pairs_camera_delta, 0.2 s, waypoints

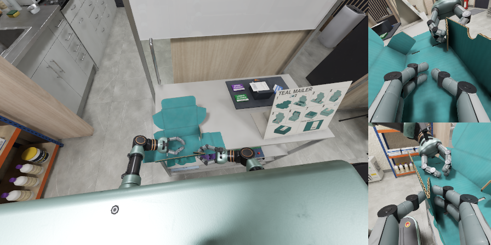R 87 174 733, -93 3 38, 17 -86 49, 11, tips 0 -15 144, 12 11 144, -12 14 145. L -12 133 770, 91 9 39, -3 99 -15, 5, tips 0 11 146, 12 -10 146, -12 -11 147. Base. Head -7 60. Camera 755, 0 -50 -87

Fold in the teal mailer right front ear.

R: position x=+18 y=-4 z=+3 rotation rx=-0.1 ry=+0.0 rz=+0.0 grip=+1 thumb thumb_x=+0 thumb_y=+1 thumb_z=-1 index index_x=+0 index_y=+3 index_z=+0 middle middle_x=+0 middle_y=+2 middle_z=+0 | L: position x=+1 y=+5 z=+6 rotation rx=-1.0 ry=-0.6 rz=+0.4 grip=-1 thumb thumb_x=+0 thumb_y=+0 thumb_z=-1 index index_x=+0 index_y=+0 index_z=+0 middle middle_x=+0 middle_y=+3 middle_z=+0 | base forward=+0 left=+0 turn_left=+0.0
